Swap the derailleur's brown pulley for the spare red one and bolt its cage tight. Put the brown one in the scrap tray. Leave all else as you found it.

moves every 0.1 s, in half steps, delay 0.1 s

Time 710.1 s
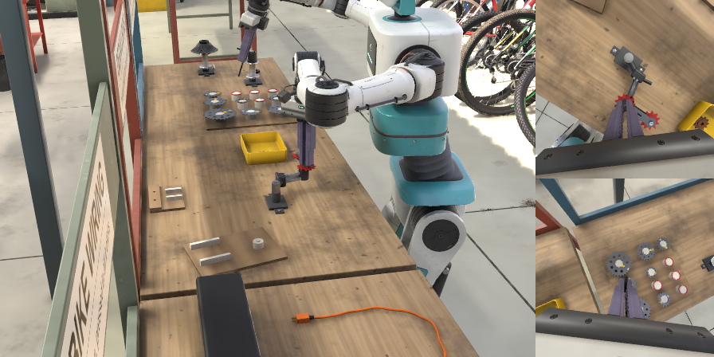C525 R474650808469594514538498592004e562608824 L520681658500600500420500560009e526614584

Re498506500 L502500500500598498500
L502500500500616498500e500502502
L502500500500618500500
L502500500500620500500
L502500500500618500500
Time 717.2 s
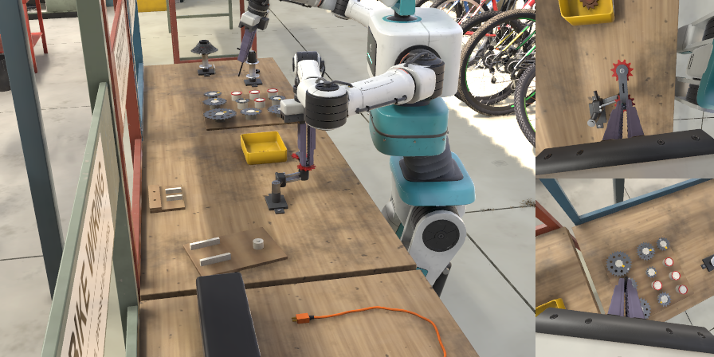C525 R474650808469594514538498592004e562609824 L520681658500600500599500513009e527615583

L502500500500618500500e500500502
L502500500500618500500
L502500500500620498500
L504500501499620498500e498502501
L504500501498618500500
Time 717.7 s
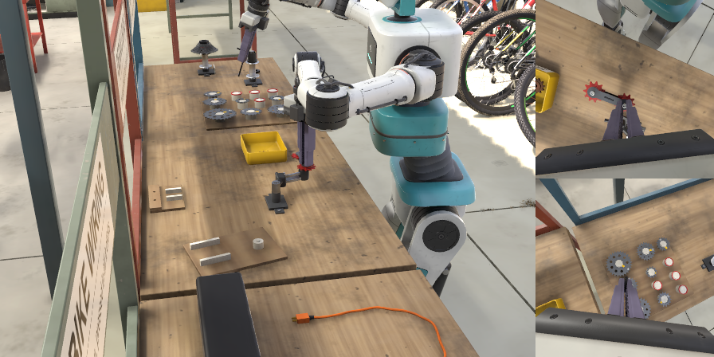C525 R474650808469594514538498592004e562609824 L520681658500600500555500416009e527616583

L504500501500618500500
L504500499500618500500e500500500
L504500499498618500500
L504502499498620500500
L504502499499620498500
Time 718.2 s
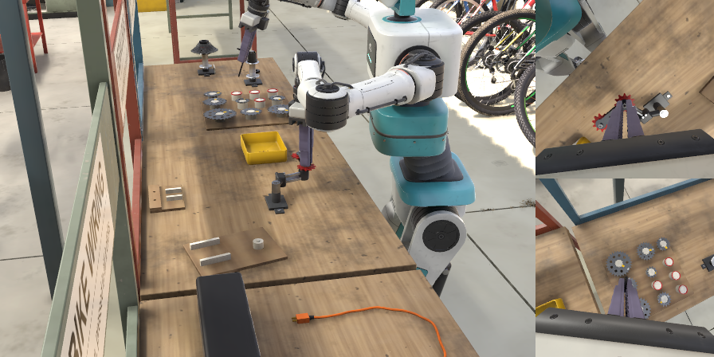C525 R474651808469594514538498592004e562609824 L520681658499600500449500414009e527616583

L502502499499610498510e498498501
L502502499498568500506
L502502499500524500500
hold
L500502498500492500500
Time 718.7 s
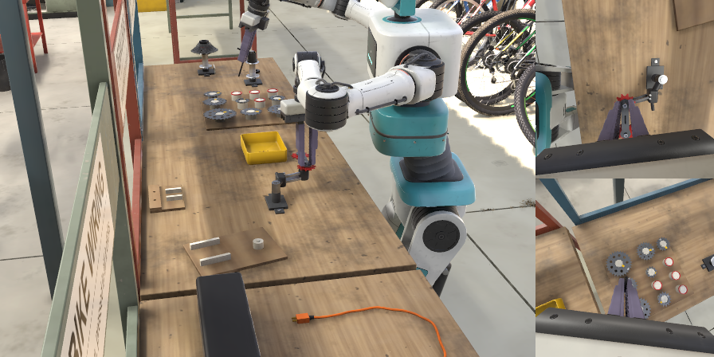C525 R474650808469594514538498592004e562609824 L520681658500600500404500472019e526616584

L500500500500450500500
L500500500500404500500
L500500500500384500500
L500500500500382500500e498496500
L500500500500382500500
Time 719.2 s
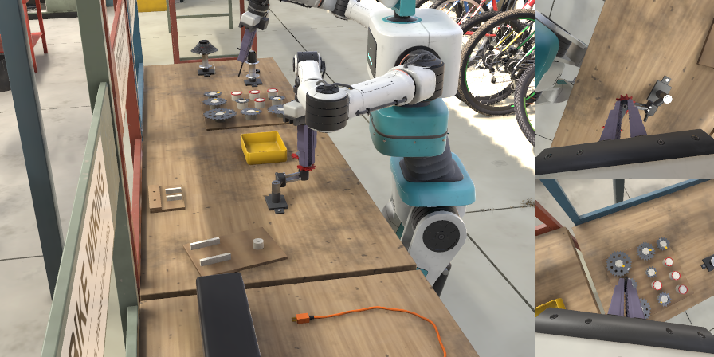C525 R474650808469594514538498592004e562609824 L521681658500600500436500423015e527617583

L500500500500382500500
L500500500500382500500e498498500
L500500500500382500500
L498500500500382500500
L500500500502382500500e500496498
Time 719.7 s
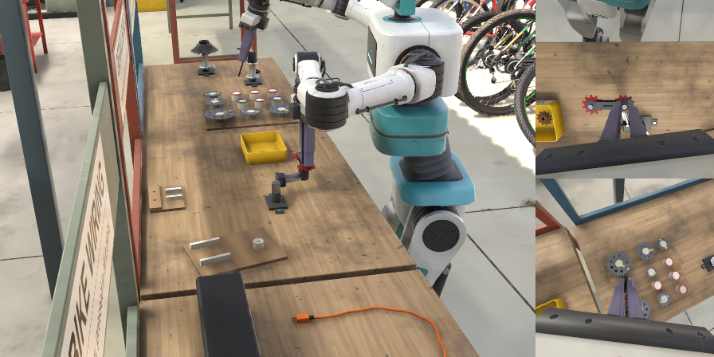C525 R474650808469594514538498592004e562609824 L521681658500600499540500408015e526616584

L500500500502382500500
L500500500500382500500
Re502500500 L500500500500382500500e498496501
L500500500500382500500
L500500500500382500500
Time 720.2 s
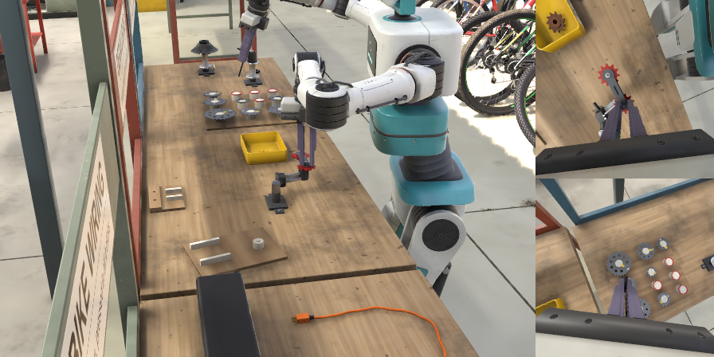C525 R474650808469594515538498592004e562609824 L521681658500600500600500496015e526615583

L500500500500382500500e500496502
L500500500500382500500
L500500500500382500500
L500500500500382500500
Re502500500 L500500500500382500500e500494500
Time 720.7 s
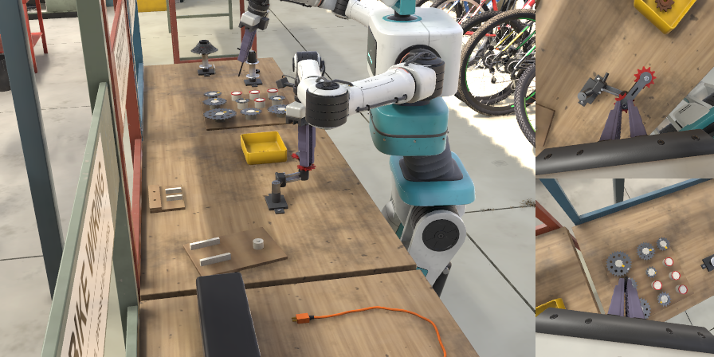C525 R474650808469594514538498592004e562609824 L521681658500600500547500588015e527615583

L500500500500382500500
L500500500500382500500
L500500500500382500500
L500500500500390500485e499494504
Re498506500 L500500500500432500500
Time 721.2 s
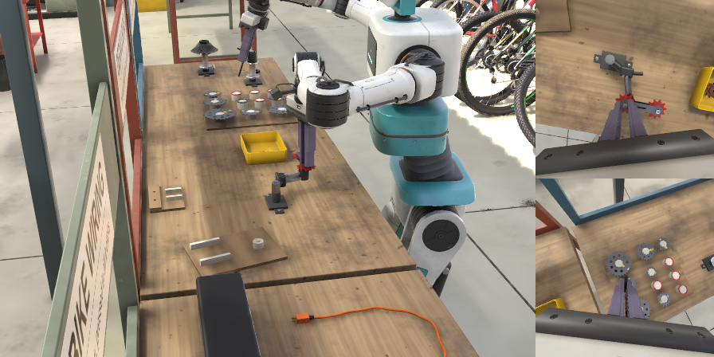C525 R474650808469594514538498592004e562609824 L520681658500600500442500581015e527615583

L500500500500476500500
hold
hold
hold
hold
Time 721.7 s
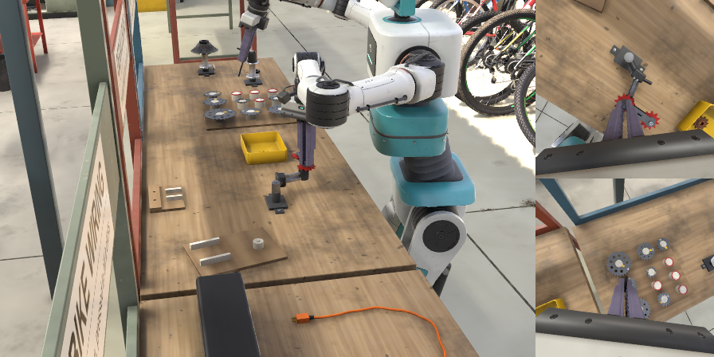C525 R474650808469594514538498592004e562609824 L520681658500600500420500560009e527614583

hold
L502500499498550500500e497496503
L502500499498600500500
L502500499500618500500
L502500499500618500500
Re502500500 L502500499500620500500e500498500
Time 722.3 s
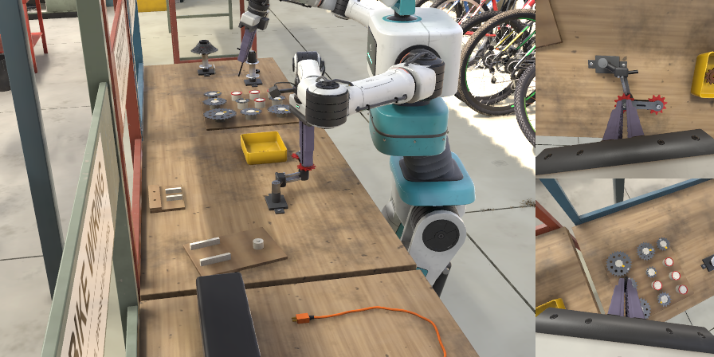C525 R474650808469594514538498592004e562609824 L520681658500600500476500597009e527615583

L502500499500620500500
L502500499500620500500
L502500499498620500500
L502500499498620500500
L502500499500620500500e502496500
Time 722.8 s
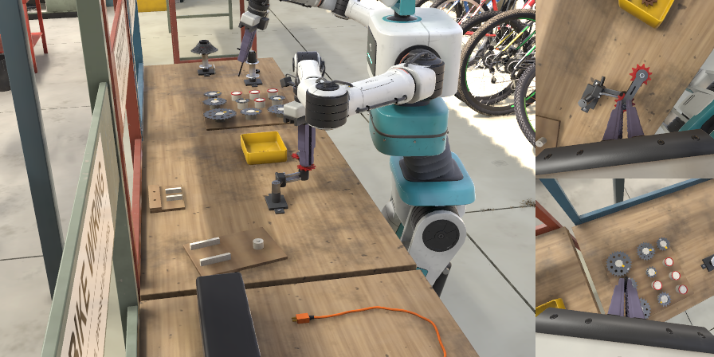C525 R474650808469594514538498592004e562609824 L520681658500600500577500564009e527615583

L502500499500620500500
L502500499498620500500
L502500499498620500500
L502500500498620500500e498498501
L502500499500620498500
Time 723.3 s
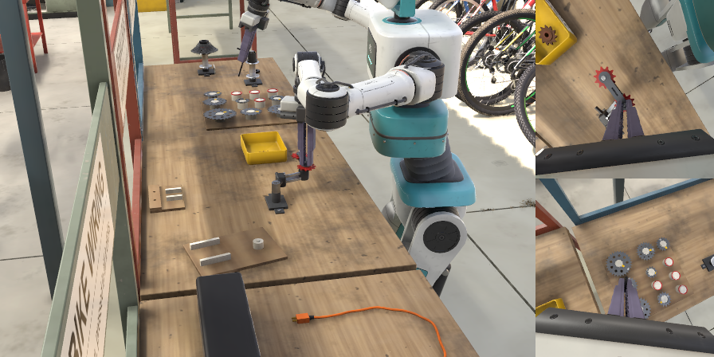C525 R474650808469594514538498592004e562610824 L520681658499600500591501459009e527616583

L502500499500620498500
L502500499498620500500
L502500499498620500500e497500503
L502502499498620500500
L502502499500620500500
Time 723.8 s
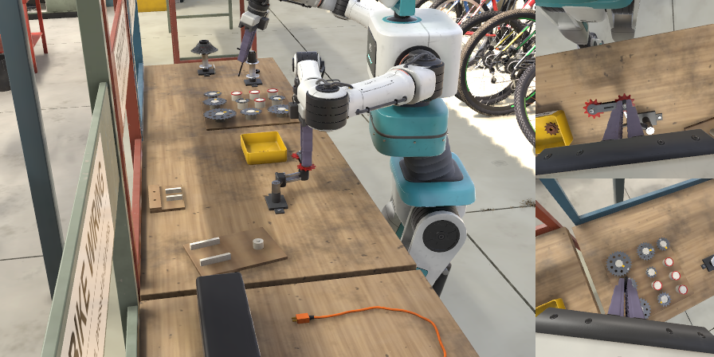C525 R474650808469594514538498592004e562609824 L520681658500600500503500400009e527616583

L502502499500620500500e500500500
L502502499498620500500
L502502499498620500500
L502502499498610500510
L502502499500570500508
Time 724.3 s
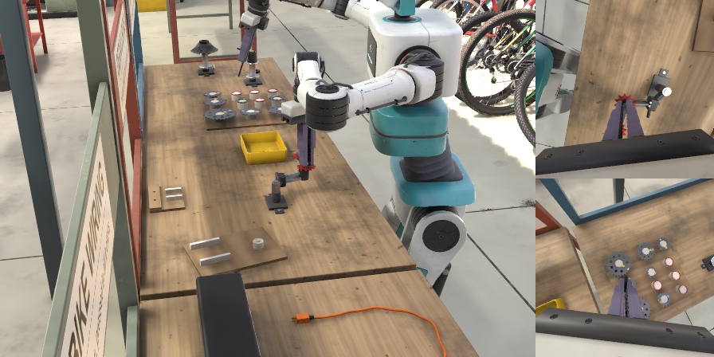C525 R474650808469594514538498592004e562609824 L520681658500600500412500453009e527617583

hold
hold
hold
hold
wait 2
R504500483500494498500 L500484500
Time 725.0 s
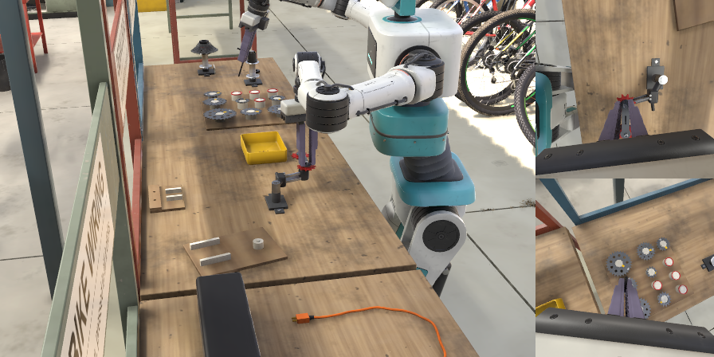C525 R474650808469594514538498592004e562609824 L520681658500600500404500472017e527617583

R512500460502484499500 L495466497500494502503
R521500427505468497500 L473456485502466509500e514468487
R529502400507454496500e491496496 L450456471504438516500
R534500381509448496500 L432470458509418521500
R536500373509444496500 L423484454513408524500
